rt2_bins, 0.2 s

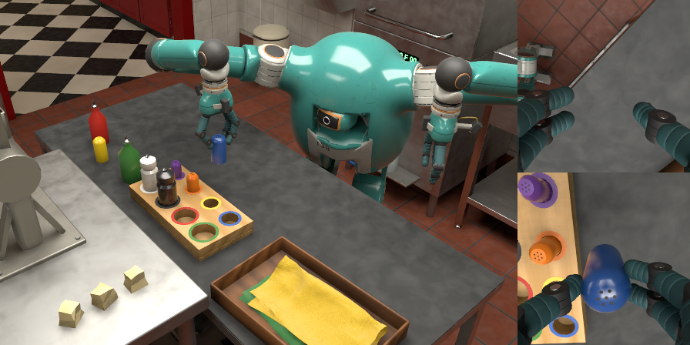R 447 -260 157, -1 0 -100, -87 50 0, 32, tips 0 -24 145, 12 24 146, -12 25 146. L 437 268 184, 1 0 -100, 98 17 1, 49, tips 0 34 145, 12 -33 146, -12 -33 146. Base. Camera 1552 228 902, -78 -26 -57, -33 95 0

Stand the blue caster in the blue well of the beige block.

0 146 146 128 128 128 128 220 128 128 128 128 128 128 128 128 128 128 128 128 128 128 128 155 128 128 128 128 128 128 128 128 128 128 128 128
